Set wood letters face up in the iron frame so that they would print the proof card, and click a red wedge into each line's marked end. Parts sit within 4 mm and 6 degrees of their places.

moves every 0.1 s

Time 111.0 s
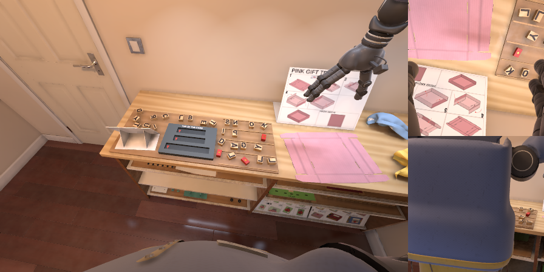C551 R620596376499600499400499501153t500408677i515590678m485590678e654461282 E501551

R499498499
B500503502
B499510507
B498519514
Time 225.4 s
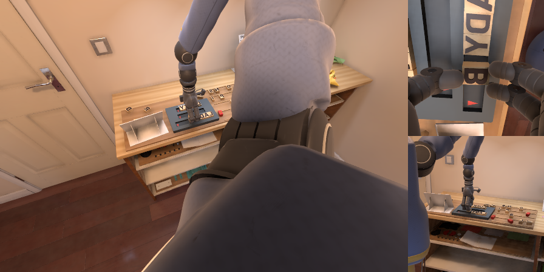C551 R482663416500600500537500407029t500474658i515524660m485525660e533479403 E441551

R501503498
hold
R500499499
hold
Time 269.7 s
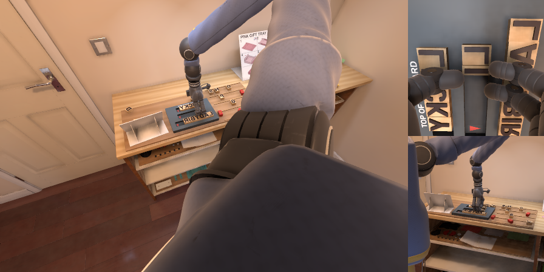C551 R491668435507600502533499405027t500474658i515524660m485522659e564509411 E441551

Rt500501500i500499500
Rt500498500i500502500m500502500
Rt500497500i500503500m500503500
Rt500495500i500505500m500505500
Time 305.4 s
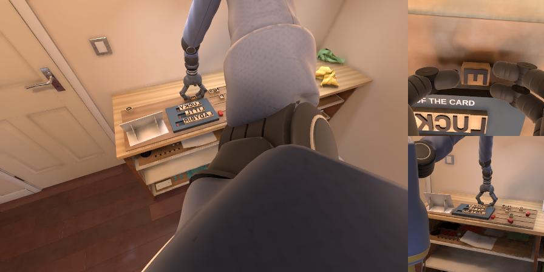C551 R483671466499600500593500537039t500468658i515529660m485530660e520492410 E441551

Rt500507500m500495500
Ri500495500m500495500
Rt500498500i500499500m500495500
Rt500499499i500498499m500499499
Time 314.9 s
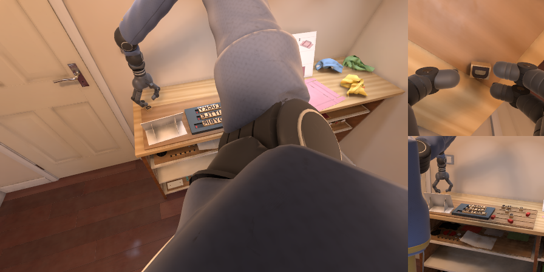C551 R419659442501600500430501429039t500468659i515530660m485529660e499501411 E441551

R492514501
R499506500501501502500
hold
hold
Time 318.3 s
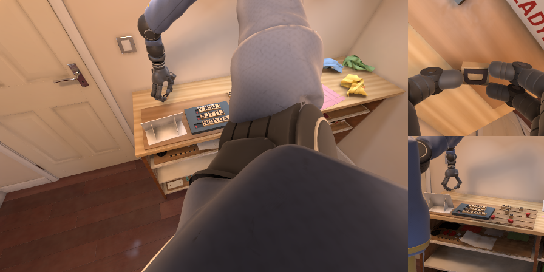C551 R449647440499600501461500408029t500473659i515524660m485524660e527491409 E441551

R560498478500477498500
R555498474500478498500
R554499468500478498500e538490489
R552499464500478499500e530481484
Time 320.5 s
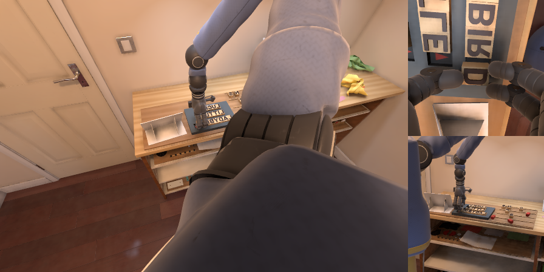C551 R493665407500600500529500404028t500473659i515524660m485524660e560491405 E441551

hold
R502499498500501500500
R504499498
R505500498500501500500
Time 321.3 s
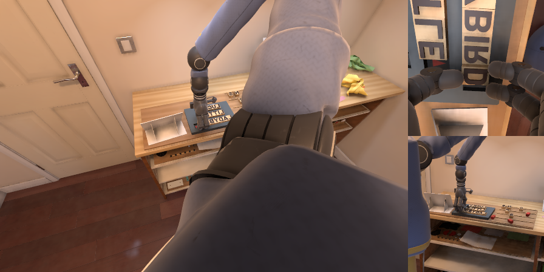C551 R495666407500600500528500404028t500473659i515524660m485524660e561492405 E441551

R500503499
R501503499
R502503499
R501502499
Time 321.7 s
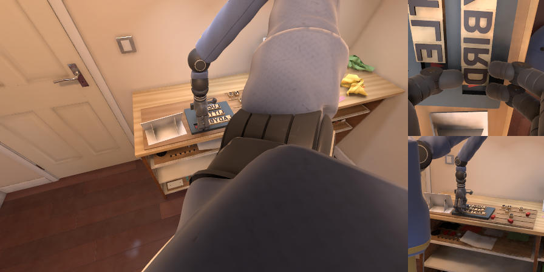C551 R495668407500600500528500404028t500473659i515524660m485524660e561494406 E441551

hold
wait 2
Rt500501500i500499500m500499500
R501498499500500501500t500499500i500501500m500501500
R501497499t500498500i500502500m500502500
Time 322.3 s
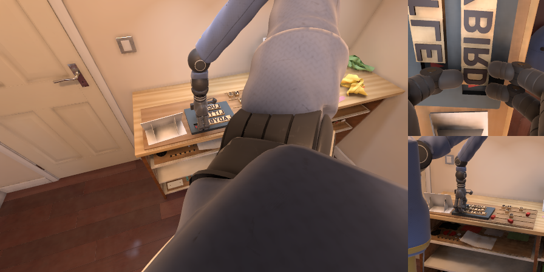C551 R495668407500600500528500404029t500473659i515524660m485524660e562494406 E441551

R501492499t500496500i500504500m500504500
R503486499501499500500t500496500i500505500m500505500
R512479500501496500500e506479488
R524475502500491500500t500499500e510471481
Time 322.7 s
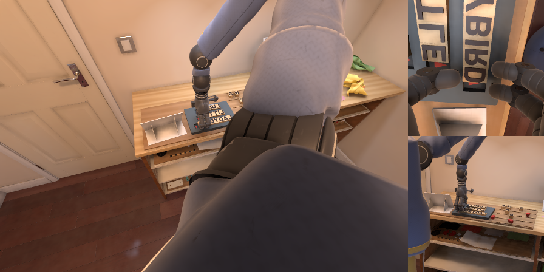C551 R498664407499600501530501405037t500469659i515528660m485528660e563489402 E441551

R539481506500486500500e516472478
R553491509500481499500e518477479
R562498510500478499500e517480481
R564499511500477500500e514482482
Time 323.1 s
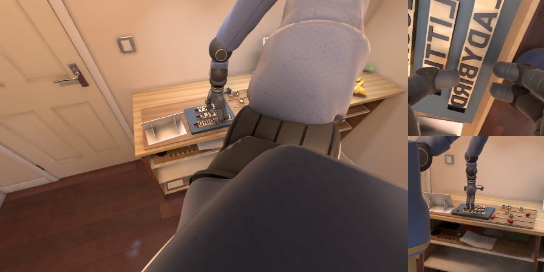C551 R515659410499600500550500414038t500468659i515529660m485529660e570476393 E441551

R563499511500477500500
R563499510501477499500
R564498510501477499500
R564499510500477499500
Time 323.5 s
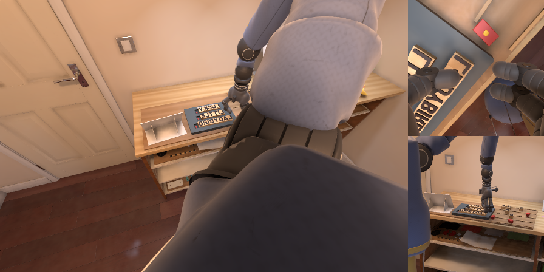C551 R545659416499600500579501439038t500468659i515529660m485529660e575469386 E441551

R564499511500477499500e503496496
R562501510501477499500e501500500
R560504510501478499500
R554507508500481499500
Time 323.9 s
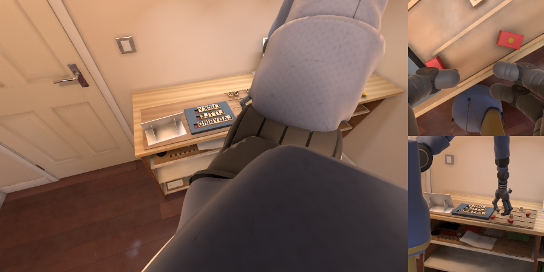C551 R572660421499600500595501469038t500469659i515529660m485529660e576468384 E441551

R540509506500486500500
R526510503501491500500
R512506501501495499500
R504502499
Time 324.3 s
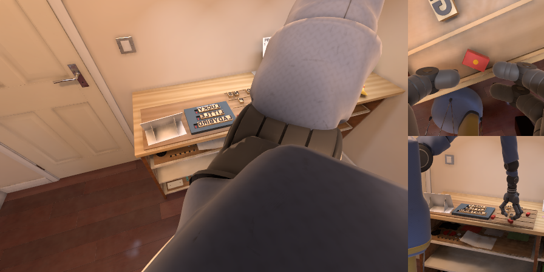C551 R584665423499600500599501485038t500469659i515529660m485529660e577472386 E441551

hold
R500499498
hold
hold
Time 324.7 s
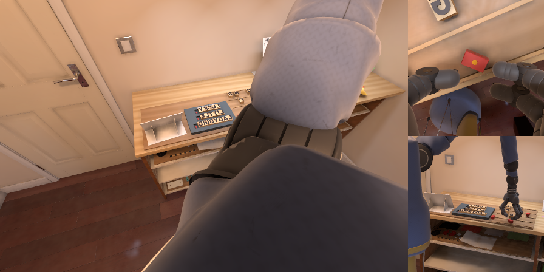C551 R584665423500600500599500485038t500469659i515529660m485529660e577472386 E441551

R500500499500503500500
R500501500500506500500
R499503500500510500500
R499505500500515501500
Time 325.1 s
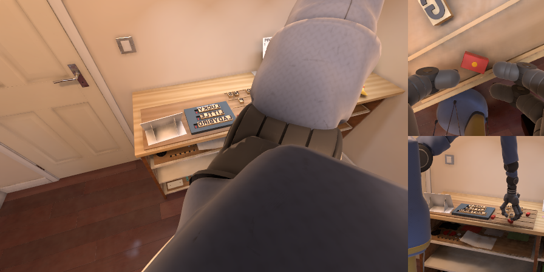C551 R584666423500600500596500474038t500469659i515529660m485529660e578473387 E441551

R499507501500518501500
R499507501500517500500
R499507500500513500500
R499506499500508500500
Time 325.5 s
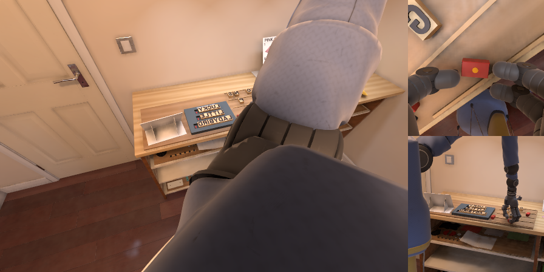C551 R583670424499600500588501453038t500469659i515529660m485529660e582477387 E441551

R500504499
R500501499
hold
Rt500506500i500496500m500496500
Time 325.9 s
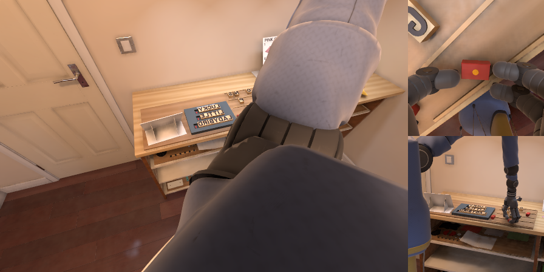C551 R583671424499600500588500452038t500469659i515529660m485529660e583478388 E441551

Rt500507500i500495500m500495500
Ri500495500
Rt500500499i500499500m500495500
Ri500499499m500501500
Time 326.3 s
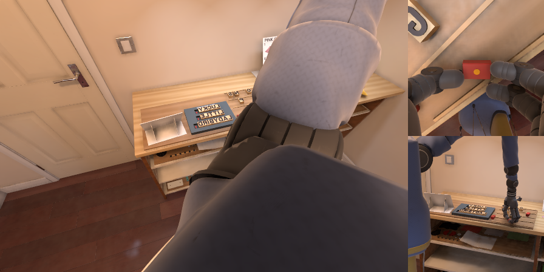C551 R583671424499600500588500452029t500473659i515526660m485523660e583478388 E441551

Rt500500499i500498499m500500499
hold
Rt500502500i500497500m500499500
Rt500502499
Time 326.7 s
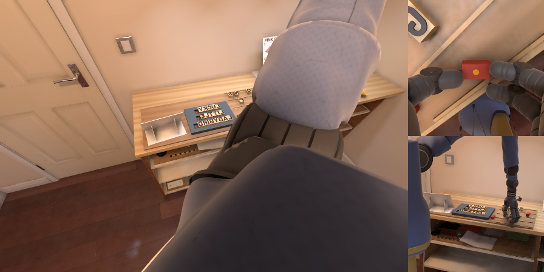C551 R583671424499600500588500452029t500473658i515525660m485524659e583478388 E441551

Rm500499500
Rt500502499i500497499m500499500
R500498499m500499500
R500493499501500500500
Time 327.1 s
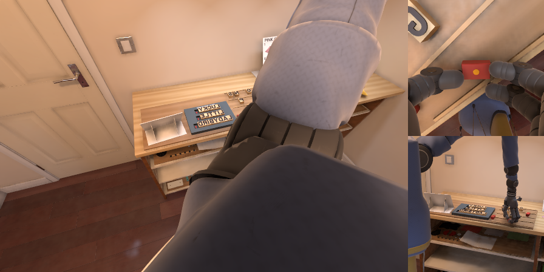C551 R583671424499600500588500452028t500474658i515525660m485523659e583478388 E441551

R500485498501500499500m500499500
R497472497501501499500
R492464496500502500500
R478471494500505500500t500502499i500497499
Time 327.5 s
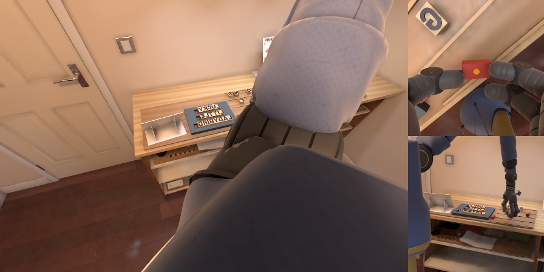C551 R581659423501600501586500450027t500474658i515525660m485522659e580469383 E441551

R462484491500509500500
R447494489499512501500
R438498488500514501500
R435499486500514500500
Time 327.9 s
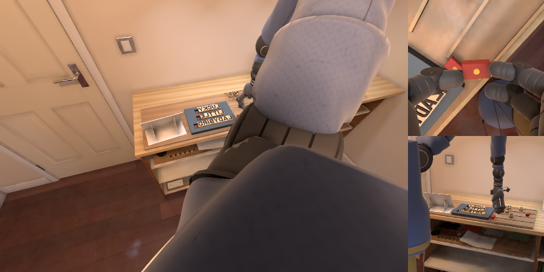C551 R557657419500600501576500435027t500474658i515525660m485522659e578467382 E441551

R433498485500515500500e490511514
R434498485500515501500e490514516
R434499485500515501500e491518518
R435499485500515501500e490521520
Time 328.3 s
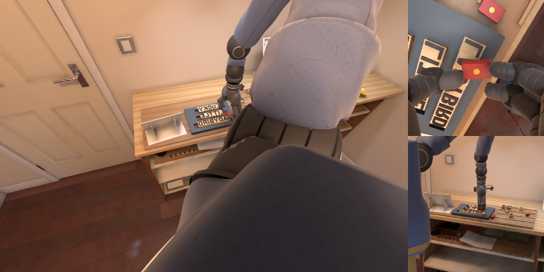C551 R529657413501600501559500419027t500474658i515525660m485522659e573471388 E441551

R434499485499515501500e487524522
R434499485499514501500e484526524
R434499485500514501500e480527525
R438499486500514501500e477527525
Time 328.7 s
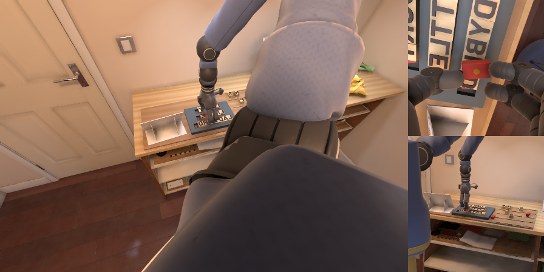C551 R501657407501600500541500409027t500474658i515525660m485522659e565480397 E441551

R445501487500513501500e475525523
R458506490500510501500
R474511492500506501500
R489513496
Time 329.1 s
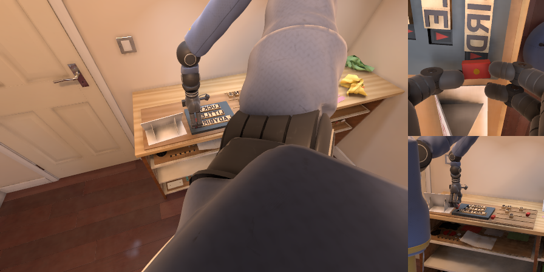C551 R486661404501600500528500404027t500474658i515525660m485522659e555489405 E441551

R497513498
R500509499
R500505499
hold
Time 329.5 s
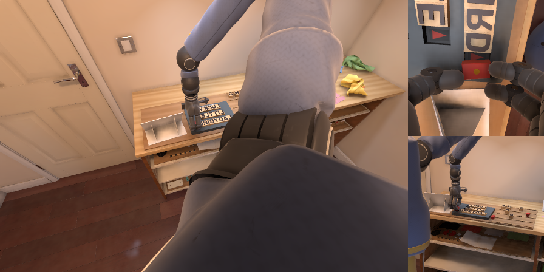C551 R485665404500600500529500404027t500474658i515525660m485522659e554493407 E441551

hold
hold
hold
R501498499500503500500
R503499500500509500500
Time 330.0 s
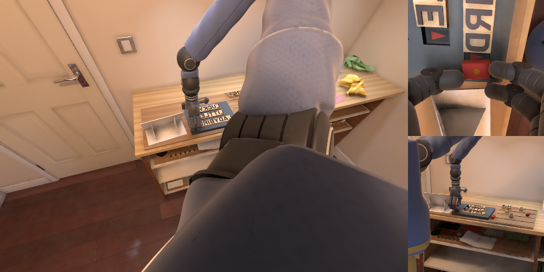C551 R485665404500600500526500403027t500474658i515525660m485522659e554494408 E441551

R505499500500511500500
R506500500
R505500500
R503502500
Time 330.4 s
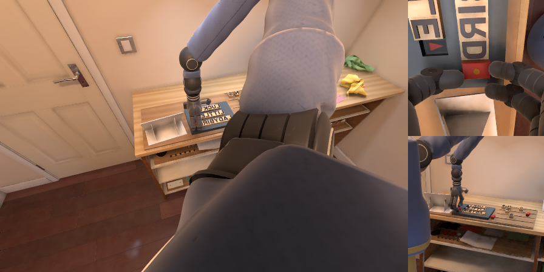C551 R487666405500600500518500402027t500474658i515525660m485522659e557495407 E441551

R501503499
R500504499
R500503499
R500503499
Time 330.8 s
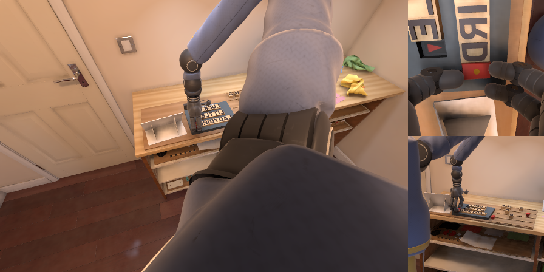C551 R488668405500600500518500402027t500474658i515525660m485522659e556497408 E441551

R500502498
hold
R501500499
hold
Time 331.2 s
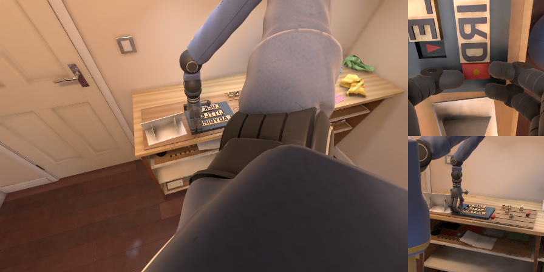C551 R488669405500600500518500402027t500474658i515524660m485522659e556497409 E441551

hold
Rt500502500
Rt500501500i500499500
R500499498t500499500i500501500m500501500
R499496497500495500500t500498500i500502500m500502500
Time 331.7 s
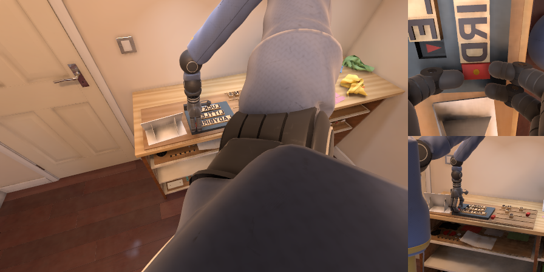C551 R487669405500600500518500402028t500474658i515524660m485522659e556497409 E441551

R497493495500489501500t500500501i500500501m500498501e497494498
R497492495501491501500i500499500m500496501e498494498
R500494497501496500500i500499500
Rt500501500m500499500
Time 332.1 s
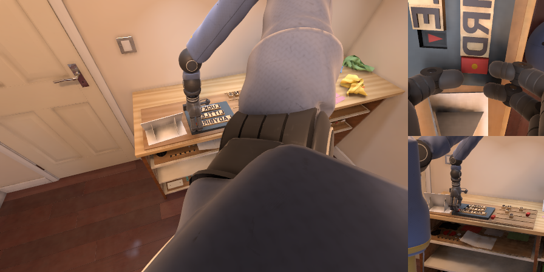C551 R487667404499600501528501404027t500473659i515525660m485521660e555494408 E441551

R501500499t500503499i500498499m500500499
R500501499t500503500i500497500m500497500
R500501499t500505500i500495500m500497500
R500502498t500505500i500495500
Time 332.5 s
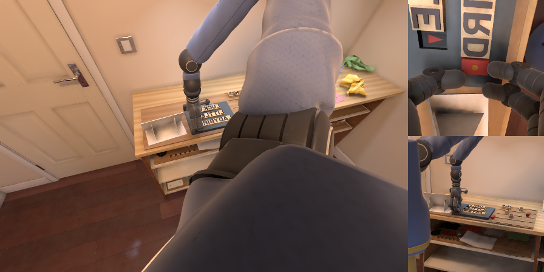C551 R487667404500600500529501404021t500477659i515522660m485518660e555495408 E441551

R500503498t500504500i500495500
R500504499t500499500i500499500
R500506499t500500499i500499499m500498499
R500507499i500498499
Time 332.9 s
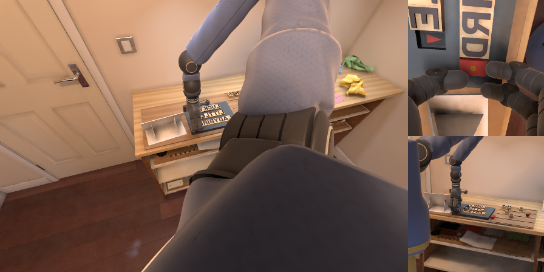C551 R486669404500600501529501404017t500479657i515521660m485517660e554496409 E441551

R501506499t500501501i500497499m500498499
R501505499
R501506498
R500506498499500500500
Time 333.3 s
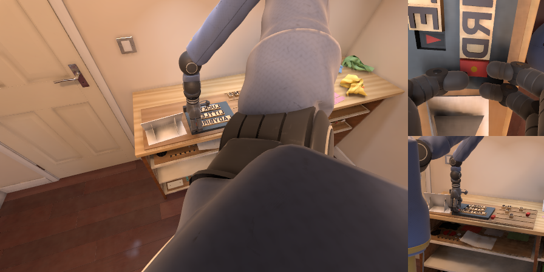C551 R486669404500600501529501404016t500480655i515522659m485515659e554497410 E441551

hold
hold
R501500498
R501494498
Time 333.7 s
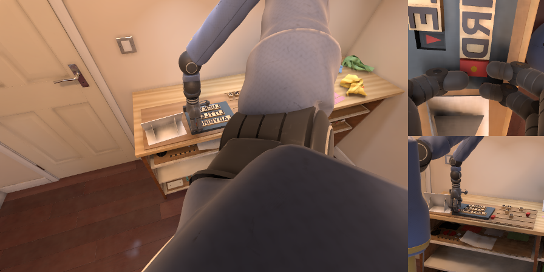C551 R486669404500600501528501404016t500480655i515522659m485515659e554497409 E441551

R502489499m500499500
R504483501e505486492
R514478506t500498501i500501500m500503501e505474486
R526477513500501500500t500493501i500507501m500510501e514471482
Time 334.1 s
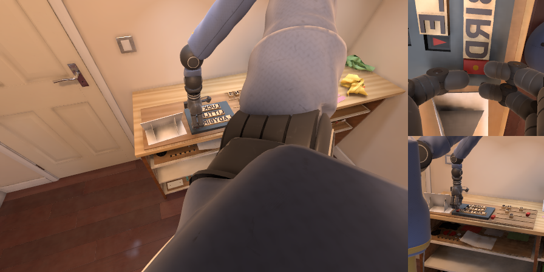C551 R489663405500600500529500404014t500480658i515519659m485515659e556489405 E441551

R540483523t500489501i500510501m500514501e526478481
R551493529500501500500t500491501m500512500e529487483
R557499533i500505500m500507500e525490485
R558499535500502499500t500498500e520491487
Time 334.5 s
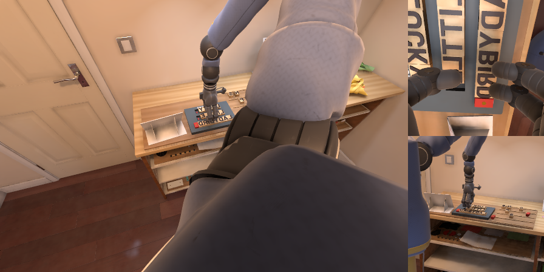C551 R509659417499600500527500404036t500470659i515528660m485528660e567480397 E441551

R557499533e517493489
R557498533e514495491
R558498533501501500500e512497493
R559498533
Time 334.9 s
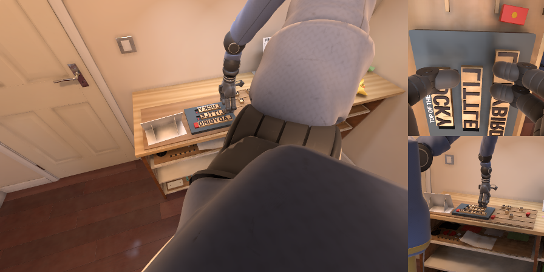C551 R530659430499600500526500403038t500469659i515529660m485529660e574476391 E441551

R558499533501502499500
R557499533
R556499533
R558498533501501500500
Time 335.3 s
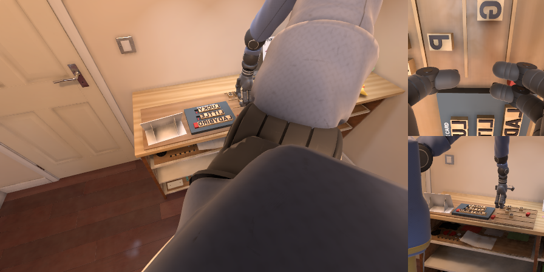C551 R555659445499600500524500403038t500469659i515529660m485529660e578477389 E441551

R558499533501502500500
R557500533e506518508
R554503531500501499500
R550506529
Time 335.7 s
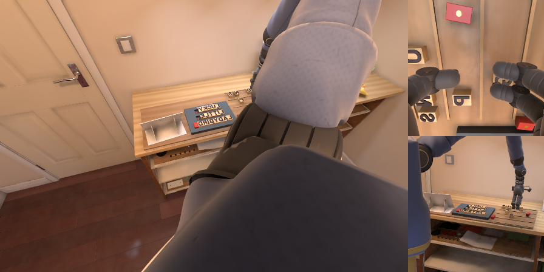C551 R579660460499600500522500402038t500469659i515529660m485529660e581482391 E441551

R539509523501501500500
R526510513
R513506505
R503502500
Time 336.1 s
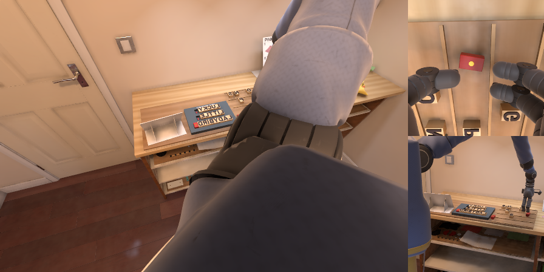C551 R594664468499600499521500402038t500469659i515529660m485529660e584489393 E441551

R499499499
hold
hold
R501499499
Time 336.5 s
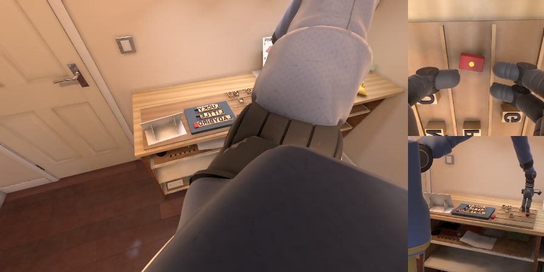C551 R594664468499600500521500402038t500469659i515529660m485529660e584490394 E441551

hold
hold
R500499500500502499500
R499501501500503499500
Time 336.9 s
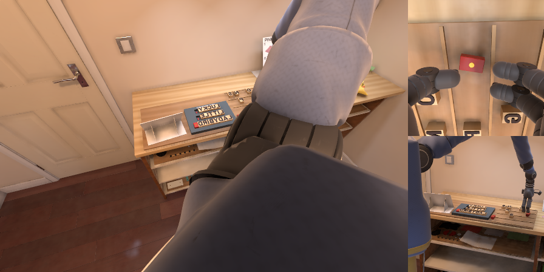C551 R594665468499600500521500402038t500469659i515529660m485529660e584490394 E441551

R499505502500505499500
R500508502501506500500
R500510501501506500500
R500509500500504500500
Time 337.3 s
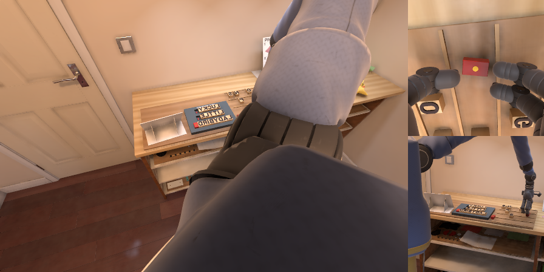C551 R594668470500600500513500401038t500469659i515529660m485529660e585493395 E441551

R499506500500502500500
R499503499
hold
hold
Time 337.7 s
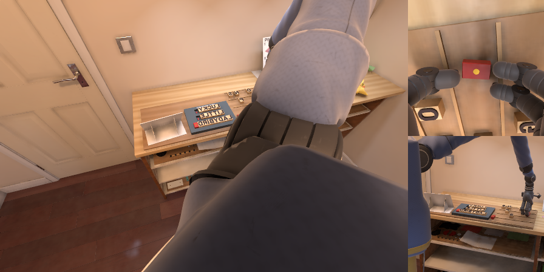C551 R594671470500600500511500401038t500469659i515529660m485529660e586495396 E441551

Rt500506500i500496500m500496500
Rt500507500i500495500m500495500
Ri500495500
Ri500495500m500495500
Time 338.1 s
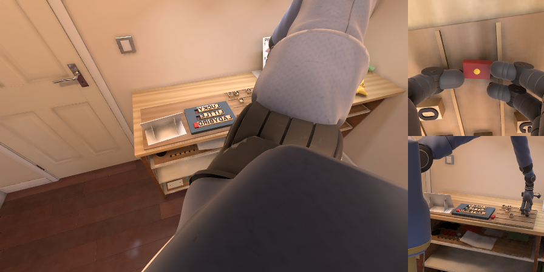C551 R594671470500600500511500401029t500474659i515526660m485525660e586495396 E441551

Rt500499499i500499499m500500499
Rt500500499i500498499m500500499
hold
Rt500502499i500498499m500499500
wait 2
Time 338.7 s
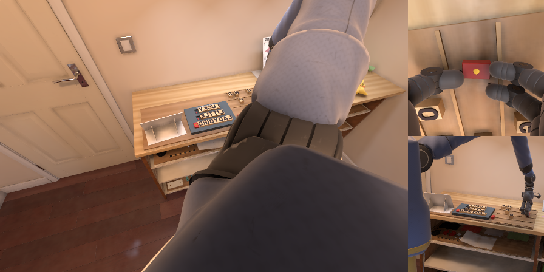C551 R594671470500600500511500401028t500474658i515525660m485523659e586495396 E441551

R501492499
R500484499m500499500
R497471497i500498500
R492463494
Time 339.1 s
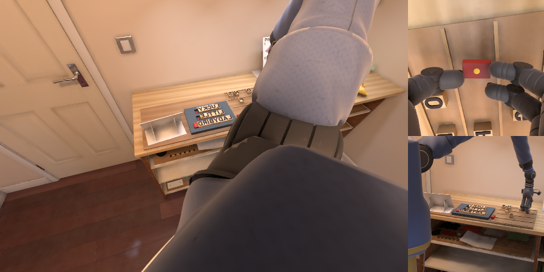C551 R593663470500600501511501401027t500474658i515525660m485523659e585491393 E441551

R479469488500499501500i500497500
R464483481499498500500
R451494476499497500500t500502499i500497499
R442498472499497500500
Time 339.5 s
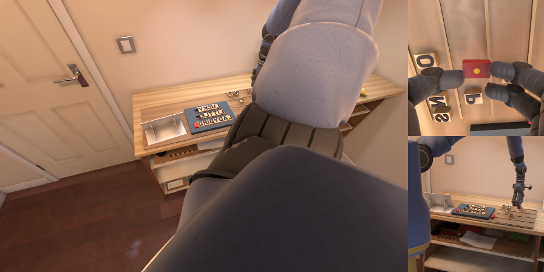C551 R576657462500600500514500401027t500474658i515525660m485522659e582481390 E441551

R439498469500497500500
R438498468500497500500t500502500
R438498468499497501500e488500506
R439498469499497501500
